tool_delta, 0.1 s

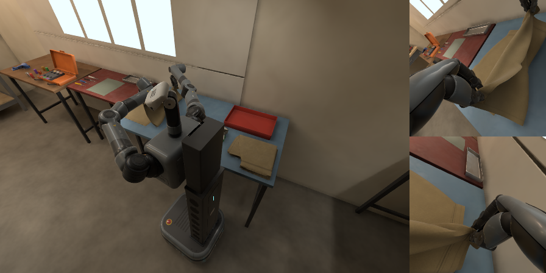R -266 843 1514, 1 100 0, -64 1 77, 0, tips 17 31 123, 24 48 124, 6 47 125, -13 48 121. L -406 757 1121, 1 100 0, 53 -1 -85, 0, tips 17 -41 124, 25 -59 125, 6 -57 125, -13 -53 121. Base. Camera 965, 1 70 71, 100 -1 0

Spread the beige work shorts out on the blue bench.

R498497496499500500500t503530488i499483492m500492495r500501500 L502504497500500500499t504470485i498517493m500509495r500501500 B507500499
